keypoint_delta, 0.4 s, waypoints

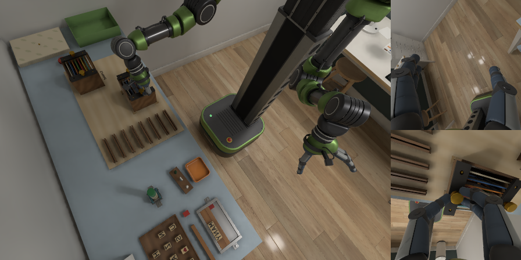R -180 764 539, -12 99 10, -80 -15 58, 16, tips 0 -17 145, 12 15 146, -12 16 147. L 491 598 150, 52 71 -46, -81 59 0, 126, tips 0 75 145, 12 -74 147, -12 -74 147. Base. Camera 917, 9 91 41, 100 -9 0

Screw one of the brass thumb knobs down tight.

R481500494502497511564502510t500510496i500492497m500491497 L500500500499500500500500500 B500500500
